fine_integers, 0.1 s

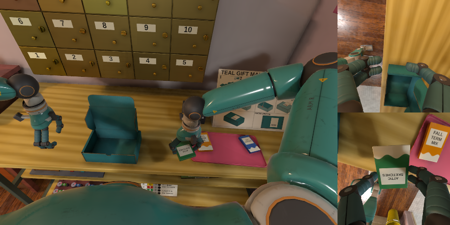R 427 -187 100, 12 1 -99, 29 -96 3, 65, tips 0 -44 146, 12 39 147, -12 39 147. L 461 309 132, 0 0 -100, 100 0 0, 46, tips 0 32 130, 12 -31 130, -12 -31 130. Base. Camera 19 -77 651, 75 -7 -66, -6 -100 4
42749,-18714,9994,30913,4539,1911,6521,0,-4354,14557,1151,3888,14666,-1152,3868,14650,46132,30915,13239,-22253,-22162,-78,4588,0,3210,12974,1152,-3093,13042,-1152,-3083,13030,0,0,0

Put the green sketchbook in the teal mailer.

40956,-12774,10797,31116,3449,2265,5025,0,-3192,14468,1152,2916,14564,-1152,2903,14548,46106,30917,13175,-22249,-22158,-66,4618,0,3215,12964,1152,-3106,13034,-1152,-3073,12996,2,18,1
